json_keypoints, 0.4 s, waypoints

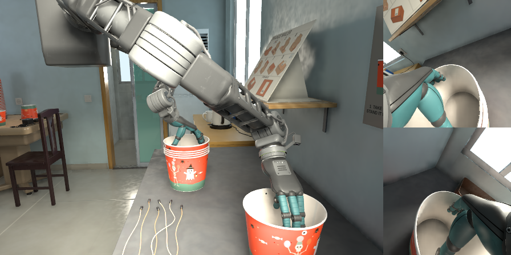R 459 -488 110, 1 0 -100, -19 -98 -1, 96, tips 15 -12 123, 21 105 125, 4 107 125, -13 107 121. L 345 -18 156, 0 0 -100, -95 -30 0, 96, tips 9 24 117, 23 -116 120, 3 -125 119, -15 -124 114. Base. Camera 101 -958 453, 26 94 -21, 96 -27 -2
{"right": {"points": [457.8, -488.7, 229.7, 469.9, -431.3, 110.0, 447.8, -545.2, 109.4], "thumb": [14.7, -12.5, 122.9], "index": [21.1, 104.7, 124.6], "middle": [4.1, 106.6, 125.1], "ring": [-12.9, 107.3, 121.5]}, "left": {"points": [344.7, -17.5, 275.9, 289.4, -34.9, 155.9, 400.1, -0.4, 155.9], "thumb": [9.0, 24.2, 117.1], "index": [23.3, -115.9, 119.7], "middle": [3.5, -125.3, 119.5], "ring": [-15.2, -123.7, 114.3]}, "base": [0.0, 0.0, 0.000]}

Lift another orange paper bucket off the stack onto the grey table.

{"right": {"points": [457.7, -488.5, 229.5, 469.7, -431.1, 109.9, 447.6, -544.9, 109.2], "thumb": [14.7, -12.6, 122.9], "index": [21.3, 105.9, 123.8], "middle": [4.0, 107.2, 125.3], "ring": [-12.9, 107.1, 121.5]}, "left": {"points": [344.9, -17.1, 364.6, 289.5, -34.3, 244.6, 400.3, 0.2, 244.7], "thumb": [10.3, 31.4, 113.0], "index": [22.9, -115.4, 120.5], "middle": [3.2, -130.0, 117.2], "ring": [-15.8, -128.1, 111.7]}}
